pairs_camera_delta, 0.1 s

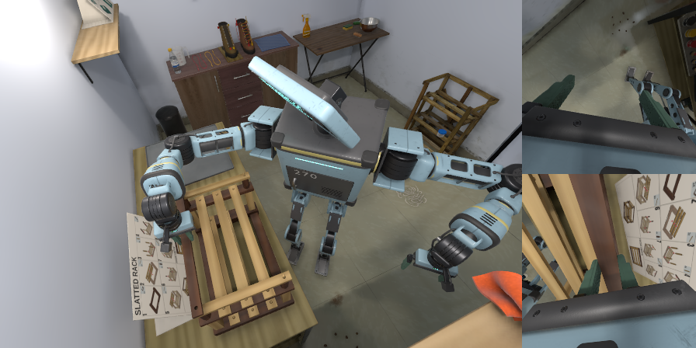R -256 220 817, 10 63 77, -94 31 -14, 29. L 581 353 871, 9 63 77, -92 -25 31, 110. Base. Camera 1084, -9 -63 -77

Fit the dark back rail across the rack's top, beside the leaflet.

R: position x=+1 y=+4 z=+4 grip=-29 | base forward=+0 left=+0 turn_left=+0.0
